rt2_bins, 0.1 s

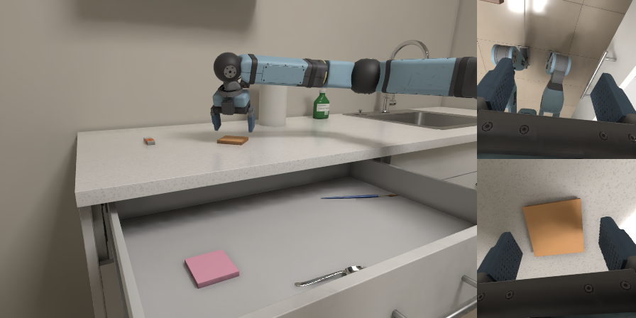R 436 -867 195, -23 -25 -94, -74 67 0, 94. L 550 -87 225, 0 0 -100, 0 -100 0, 94. Camera 827 -63 340, -43 -86 -27, -89 45 0

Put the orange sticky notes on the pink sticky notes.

0 127 127 123 128 128 126 0 128 128 128 128 128 128 0
